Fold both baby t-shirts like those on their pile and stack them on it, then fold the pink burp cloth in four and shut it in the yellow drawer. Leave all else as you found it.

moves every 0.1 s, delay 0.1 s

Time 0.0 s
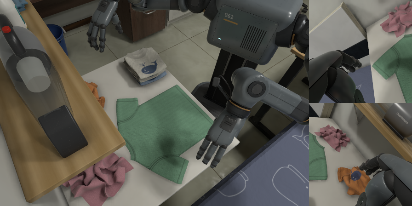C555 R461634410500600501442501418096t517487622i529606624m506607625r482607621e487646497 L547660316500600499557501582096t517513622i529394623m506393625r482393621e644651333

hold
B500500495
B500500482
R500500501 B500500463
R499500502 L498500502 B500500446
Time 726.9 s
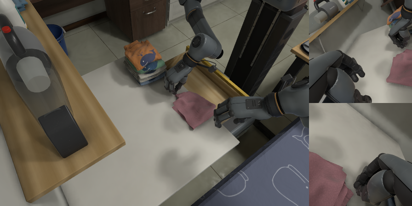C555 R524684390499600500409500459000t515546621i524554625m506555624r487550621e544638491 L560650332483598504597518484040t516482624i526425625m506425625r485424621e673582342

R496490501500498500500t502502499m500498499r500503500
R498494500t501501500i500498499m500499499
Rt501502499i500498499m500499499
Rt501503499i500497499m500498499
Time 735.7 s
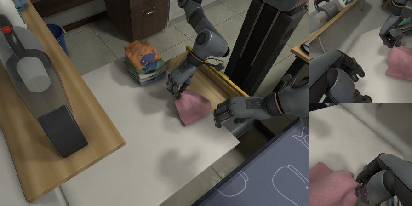C555 R527675380499600499412499452000t516543621i525558624m506557624r487553621e543636482 L560650332483598504597518484040t516482624i526425625m506425625r485424621e673582342

R497478498499496502500
R497476499498495503500
R497473499498494503500
R497471499498494503500e489494500
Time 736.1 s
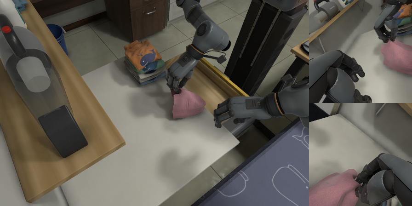C555 R526665379496600497415495447000t516544621i525559624m506557624r487553621e540635482 L560650332483598504597518484040t516482624i526425625m506425625r485424621e673582342

R497469498498493503500e488493499
R497467498498493503500e488494499
R498466499498492503500i499488496
R498465499498491503500
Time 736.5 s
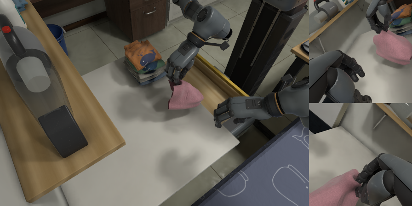C555 R524652378492599493421489439000t516544621i525559624m506557624r487553621e536633482 L560650332483598504597518484040t516482624i526425625m506425625r485424621e673582342

R498464499497491503500m500495498
R499464499497491503500
R499464499497490502500
R499465500498490502500t503513495e486490498
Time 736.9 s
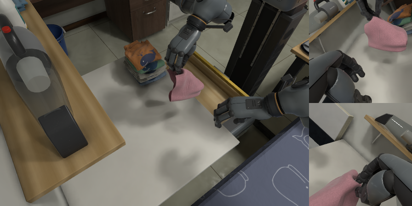C555 R523637377488599488431483430000t516543621i525558625m506557624r487553621e531630482 L560650332483598504597518484040t516482624i526425625m506425625r485424621e673582342

R499465500498490502500
R499466500498491502500m500495498
R499468500498491502500r500499500
R499470500498492501500
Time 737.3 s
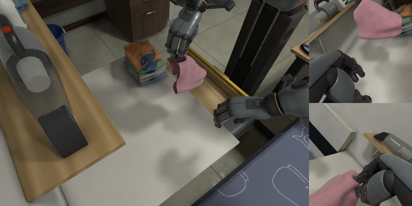C555 R523622377488598483442479421000t517544621i525558625m506557624r487553621e526626480 L560650332483598504597518484040t516482624i526425625m506425625r485424621e673582342

R499472500498492501500
R499474500498493501500
R499477501498494501500
R500480501499494500500
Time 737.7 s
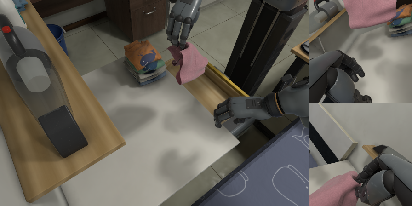C555 R522609376488597479453476415000t517544621i525558625m506556624r487552621e522622478 L560650332483598504597518484040t516482624i526425625m506425625r485424621e673582342

R500482500499495500500
R500485500499496500500
R500492500
hold
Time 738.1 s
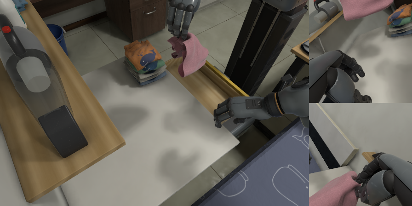C555 R522602376489597477459474412000t517544621i525558625m506556624r487552621e520620476 L560650332483598504597518484040t516482624i526425625m506425625r485424621e673582342

hold
hold
hold
hold
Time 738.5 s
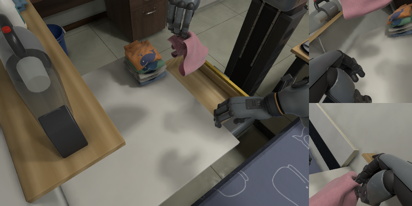C555 R522601376490597477460474412000t517544621i525558625m506556624r487552621e520619476 L560650332483598504597518484040t516482624i526425625m506425625r485424621e673582342

hold
hold
hold
hold
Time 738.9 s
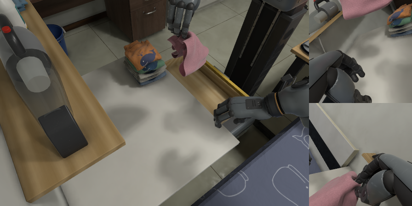C555 R522601376490597477460474412000t517544621i525558625m506556624r487552621e520619476 L560650332483598504597518484040t516482624i526425625m506425625r485424621e673582342

hold
R499505500
R499510499
R498514498
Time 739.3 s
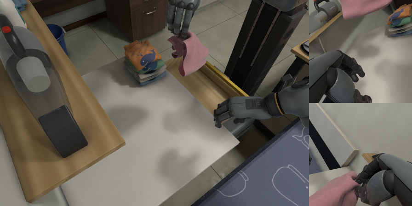C555 R522601376490597477460474412000t517544621i525558625m506556624r487552621e520620476 L560650332483598504597518484040t516482624i526425625m506425625r485424621e673582342

R498516498
R497519498
R497521497
R497523497501499500500
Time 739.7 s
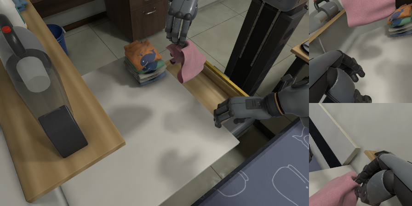C555 R521609375490597477460474412000t517544621i525558625m506556624r487552621e522622479 L560650332483598504597518484040t516482624i526425625m506425625r485424621e673582342

R496525497
R496527496501500499500e503504509
R496528495
R495529495501500499500
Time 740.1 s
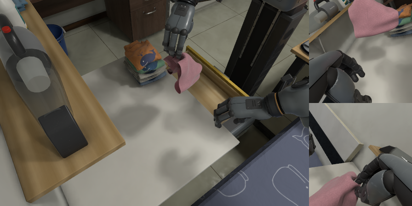C555 R520620374490597478460476412000t517544621i525558625m506556624r487552621e524625483 L560650332483598504597518484040t516482624i526425625m506425625r485424621e673582342

R495530495502500500500
R495531495502500500500
R495533494501500499500
R494533494501500499500
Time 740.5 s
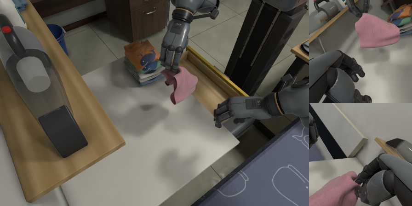C555 R518633372491598481460479411000t517544621i525558625m506556624r487552621e526627486 L560650332483598504597518484040t516482624i526425625m506425625r485424621e673582342

R494533494502500499500
R494534494503500499500
R494533493503500498500
R493532492502500498500
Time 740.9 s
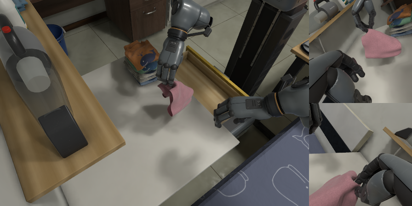C555 R515648369492598484460482410000t517544621i525558625m506556624r487552621e528629486 L560650332483598503597518484040t516482624i526425625m506425625r485424621e673582342

R493531491502500499500m500495498
R491529490503500499500
R489527489503500499500e498496487
R489525488503500499500e498495486
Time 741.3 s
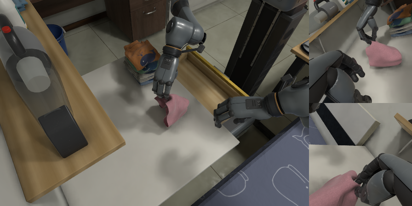C555 R512661366495599488459487410000t517543621i525558625m506556624r487552621e530629482 L560650332483598503597518484040t516482624i526425625m506425625r485424621e673582342

R488524488502500499500e499496485
R488523490501500499500
R489522492
R491521493
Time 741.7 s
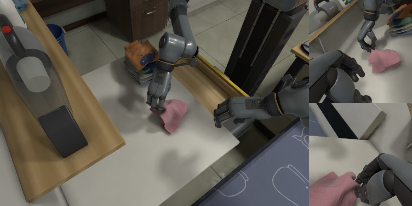C555 R507671361496600491459491409000t517543621i525558625m506556624r487552621e529627476 L560650332483598503597518484040t516482624i526425625m506425625r485424621e673582342

R493519495
R497518498
R501517500500501500500
R503515502
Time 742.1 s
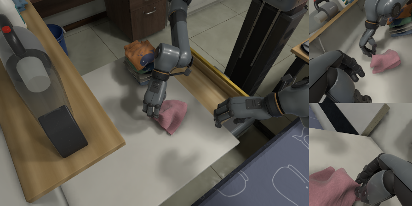C555 R504680358496600492459491409000t517543621i525558625m506556624r487552621e531627473 L560650332483598503597518484040t516482624i526425625m506425625r485424621e673582342

R504512502
R503507501
hold
hold
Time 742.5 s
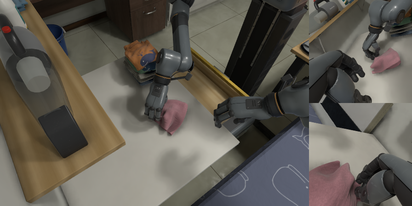C555 R505686359496600492459491409000t517543621i525558625m506556624r487552621e533629472 L560650332483598504597518484040t516482624i526425625m506425625r485424621e673582342

hold
Rt502512495r500501500
R500500501t501504499i499493498m500498499r500503500
R500501501t500493501i500500499m500503500r499508500
Rt500489502i500502499m500505500r499508500
Rt500489502i500503500m500505501
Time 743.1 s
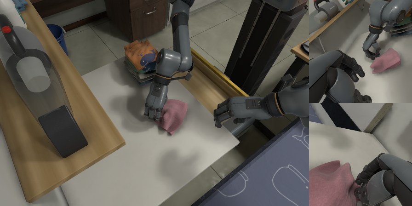C555 R505686359496600492458491409002t516540622i525558624m506557624r487557621e533629473 L560650332483598504597518484040t516482624i526425625m506425625r485424621e673582342

R501500500t501492502
Ri500504500m500503500r500504500
Rt500498500i500503500m500503500
hold
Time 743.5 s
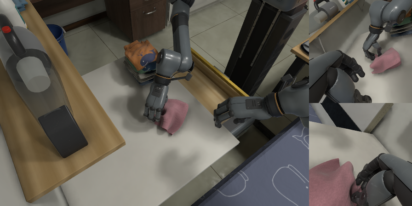C555 R505686359496600492458491409016t517530624i525563624m506562624r486563621e533629473 L560650332483598504597518484040t516482624i526425625m506425625r485424621e673582342

hold
R501500501t500497500i500503500m500503500r500503500
R501499501
R500498502t500495500i500504500m500504500r500504500
R500498502i500503500m500503500r500503500
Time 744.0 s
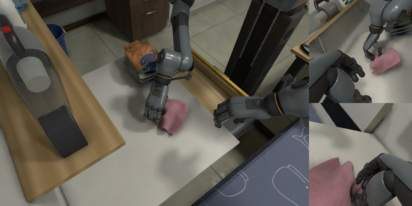C555 R506686359496600492458491409022t517528624i525566625m506566625r486566621e533629473 L560650332483598504597518484040t516482624i526425625m506425625r485424621e673582342

R501497502t500496500i500504500m500504500r500504500
R501496502
R500492505500499500500t500497500i500504500m500503500r500504500
R500487509499497501500m500502500
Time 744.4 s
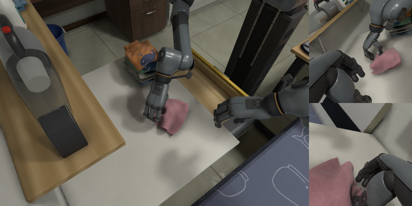C555 R506685360496600492458491409030t517524624i526570625m506570625r485570621e533629474 L560650332483598504597518484040t516482624i526425625m506425625r485424621e673582342

R499480514498496501500t500497500i500503500m500503500r500503500
R498474519497494501500
R498471522497493501500t500498500e484493530
R499472522498494501500
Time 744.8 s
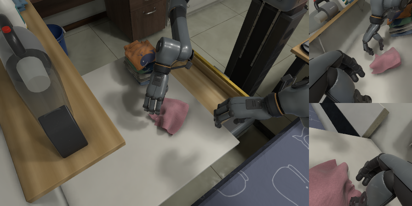C555 R505677366495599489464488407037t517521624i526574625m506573625r485574621e529629482 L560650332483598504597518484040t516482624i526425625m506425625r485424621e673582342

R501474522498494500500t500499500m500501500
R502476522498494500500
R503476522498494500500
R503476523498494500500
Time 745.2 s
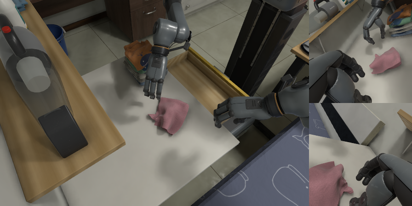C555 R506665375496599485473484405038t517520624i526574625m506575625r485574621e524625495 L560650332483598504597518484040t516482624i526425625m506425625r485424621e673582342

R503477523499494500500t500499500i500501500r500501500
R505478523499494500500
R506479523499494500500
R506480524499494500500
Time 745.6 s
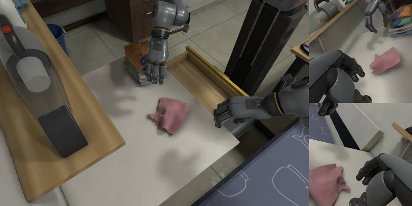C555 R507655385496598482482481403039t517519624i526575625m506575625r485575621e521621506 L560650332483598504597518484040t516482624i526425625m506425625r485424621e673582342

R506480524499494500500
R506480524499494500500
R505485518499495500500
hold
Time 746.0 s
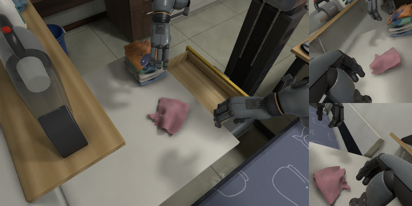C555 R510646395498598479490479403040t517519624i526575625m506575625r485575621e519614517 L560650332483598504597518484040t516482624i526425625m506425625r485424621e673582342

R500499501
hold
hold
L492501503500501499500r500501500
